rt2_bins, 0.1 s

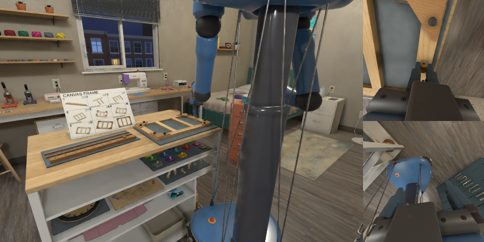R 235 -205 115, 0 0 -100, 0 -100 0, 94. L 536 173 57, 0 0 -100, 49 -87 0, 16. Base. Camera -859 448 472, 94 -11 -31, -12 -99 -1

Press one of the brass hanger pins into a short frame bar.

0 128 128 128 128 128 128 1 128 129 125 128 128 128 255 128 128 128
